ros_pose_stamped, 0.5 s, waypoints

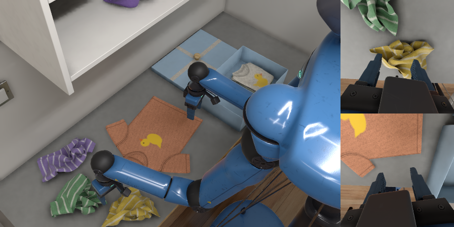R 468 -71 165, 0 0 -100, 22 -98 0, 54. L 481 390 118, 0 0 -100, -15 -99 0, 63. Base. Camera -37 705 1333, 39 -48 -79, -77 -64 1
right_pose: {position: {x: 0.4678, y: -0.0714, z: 0.1651}, orientation: {x: -0.994, y: -0.110, z: 0.001, w: 0.000}}
right_gripper: {position: 0.0540}
left_pose: {position: {x: 0.4809, y: 0.3905, z: 0.1177}, orientation: {x: -0.997, y: 0.077, z: 0.001, w: 0.001}}
left_gripper: {position: 0.0631}
base: {forward: 0.0000, left: 0.0000, turn_left: 0.000}

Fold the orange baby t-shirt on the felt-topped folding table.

right_pose: {position: {x: 0.4936, y: -0.1017, z: 0.1450}, orientation: {x: -0.922, y: -0.387, z: 0.002, w: -0.001}}
right_gripper: {position: 0.0421}
left_pose: {position: {x: 0.4864, y: 0.3141, z: 0.1135}, orientation: {x: -0.957, y: 0.289, z: -0.001, w: 0.000}}
left_gripper: {position: 0.0425}
base: {forward: 0.0001, left: 0.0002, turn_left: 0.000}
